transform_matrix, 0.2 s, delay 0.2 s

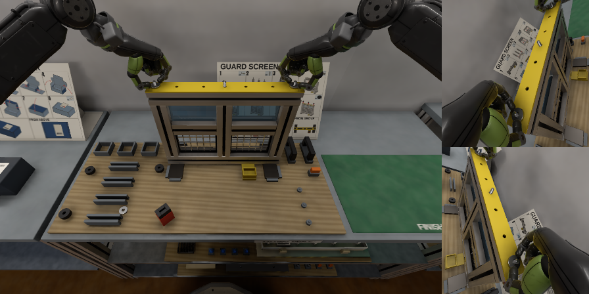R 571 -192 331, 0 0 -100, 71 71 0, 10, tips 17 29 107, 18 64 108, 6 44 67, -10 41 60, -21 40 55. L 573 172 331, 0 0 -100, -70 71 0, 9, tips 17 -30 107, 18 -64 108, 6 -44 67, -10 -41 60, -21 -40 55. Base. Head 0 49. Camera 103 0 626, 66 0 -75, 0 -100 0
right matrix: -0.706 0.708 0.000 0.571 0.708 0.706 0.003 -0.192 0.002 0.003 -1.000 0.331; gripper: 0.010; thumb: 0.017 0.029 0.107; index: 0.018 0.064 0.108; middle: 0.006 0.044 0.067; ring: -0.010 0.041 0.060; little: -0.021 0.040 0.055
left matrix: -0.710 -0.704 0.000 0.573 -0.704 0.710 -0.001 0.172 0.001 -0.001 -1.000 0.331; gripper: 0.009; thumb: 0.017 -0.030 0.107; index: 0.018 -0.064 0.108; middle: 0.006 -0.044 0.067; ring: -0.010 -0.041 0.060; little: -0.021 -0.040 0.055
base: 0.000 0.000 0.000
head: 0.000 0.849

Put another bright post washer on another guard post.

right matrix: -0.706 0.708 0.000 0.571 0.708 0.706 0.003 -0.192 0.002 0.002 -1.000 0.331; gripper: 0.007; thumb: 0.017 0.030 0.107; index: 0.018 0.063 0.108; middle: 0.006 0.044 0.068
left matrix: -0.709 -0.705 0.000 0.573 -0.705 0.709 -0.001 0.173 0.001 -0.001 -1.000 0.331; gripper: 0.007; thumb: 0.017 -0.031 0.107; index: 0.018 -0.063 0.108; middle: 0.006 -0.044 0.068; ring: -0.010 -0.042 0.059
